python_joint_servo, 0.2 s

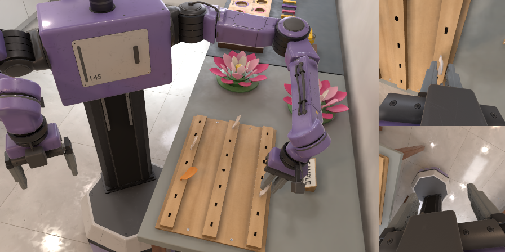R joints 151 48 41 119 -29 -91 77, 421 -212 234, 0 0 -100, 0 -100 0, 94. L joints 92 60 77 88 -44 -96 -160, 513 311 64, -15 -22 -96, 54 80 -27, 20. Torso joints 703. Base. Camera 958 -93 840, -66 25 -70, 35 94 1
right.servo_j([2.637, 0.838, 0.714, 2.080, -0.508, -1.594, 1.345])
right.gripper.move(0.094)
left.servo_j([1.602, 1.049, 1.341, 1.537, -0.767, -1.683, -2.794])
left.gripper.move(0.020)
torso.move(0.703)
base.move(0.000, 0.000, 0.000)

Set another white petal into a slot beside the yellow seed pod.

right.servo_j([2.636, 0.837, 0.714, 2.079, -0.508, -1.594, 1.346])
left.servo_j([1.602, 1.049, 1.341, 1.536, -0.766, -1.683, -2.795])
left.gripper.move(0.000)
